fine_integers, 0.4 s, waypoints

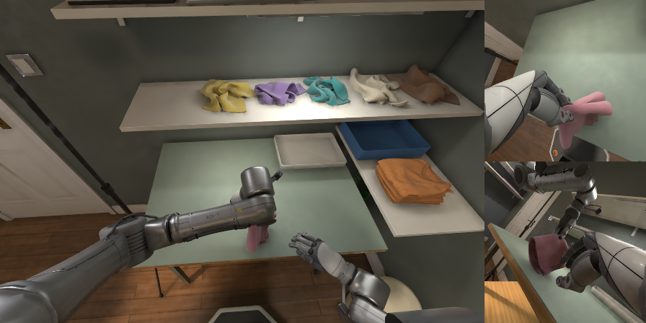R 359 -209 876, 52 53 -67, 47 47 74, 27, tips 15 29 134, 25 72 135, 6 72 135, -12 72 131. L 459 -61 948, -27 -28 -92, -65 -65 39, 6, tips 16 -34 136, 25 -54 136, 6 -58 137, -11 -52 132. Base. Camera 131 -7 1623, 65 -4 -76, -6 -100 0
35884,-20867,87559,9958,24227,10804,2673,1505,2935,13437,2458,7211,13536,646,7244,13542,-1154,7243,13123,45891,-6109,94837,25490,-10514,-2065,574,1571,-3419,13571,2527,-5449,13584,617,-5776,13695,-1138,-5188,13172,0,0,0

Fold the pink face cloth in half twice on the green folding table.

35887,-20851,87571,9958,24232,10788,2651,1478,2955,13444,2485,7200,13588,648,7243,13538,-1151,7218,13161,44252,-7783,99101,26222,-10751,-1830,0,1771,-5319,12971,2258,-4422,13242,585,-5101,13389,-1136,-5144,13156,2,-3,-2
